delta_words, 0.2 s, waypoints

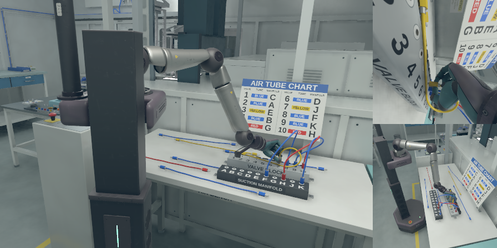R 448 497 1098, 75 60 -29, 42 -9 90, 0, tips 15 36 106, 18 56 108, 6 45 62, -10 43 56, -22 42 51. Base. Camera 554, 1 29 96, 100 -2 0

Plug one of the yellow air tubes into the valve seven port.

R left 3 down 13 near 1 tipnear 1 tipright 6t506523484i505478482r500499500l501499500 B500500500
